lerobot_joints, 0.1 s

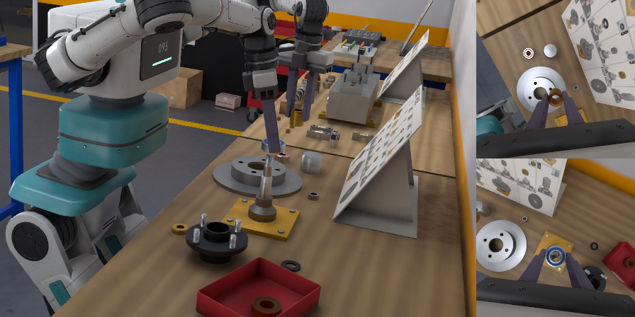R joints 124 22 -107 108 -74 72 63, 437 -37 191, 24 7 -97, 31 -95 0, 51. L joints 120 46 -106 105 -68 90 133, 432 210 193, 0 0 -100, 97 -23 0, 34. Torso joints 307. Base. Camera 733 -1310 625, -26 90 -35, 94 31 10
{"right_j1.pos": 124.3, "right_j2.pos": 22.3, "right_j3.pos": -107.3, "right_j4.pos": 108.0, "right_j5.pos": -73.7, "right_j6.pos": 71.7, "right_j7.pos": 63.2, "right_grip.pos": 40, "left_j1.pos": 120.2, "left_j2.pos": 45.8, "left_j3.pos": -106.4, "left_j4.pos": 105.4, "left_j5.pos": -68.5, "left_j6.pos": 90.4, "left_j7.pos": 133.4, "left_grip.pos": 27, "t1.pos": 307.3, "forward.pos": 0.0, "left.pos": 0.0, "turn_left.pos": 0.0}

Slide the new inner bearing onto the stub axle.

{"right_j1.pos": 124.4, "right_j2.pos": 22.4, "right_j3.pos": -107.0, "right_j4.pos": 108.9, "right_j5.pos": -73.3, "right_j6.pos": 71.9, "right_j7.pos": 63.8, "right_grip.pos": 32, "left_j1.pos": 120.3, "left_j2.pos": 45.8, "left_j3.pos": -106.3, "left_j4.pos": 105.3, "left_j5.pos": -68.5, "left_j6.pos": 90.4, "left_j7.pos": 133.4, "left_grip.pos": 16, "t1.pos": 307.4, "forward.pos": 0.2, "left.pos": 0.1, "turn_left.pos": 0.0}
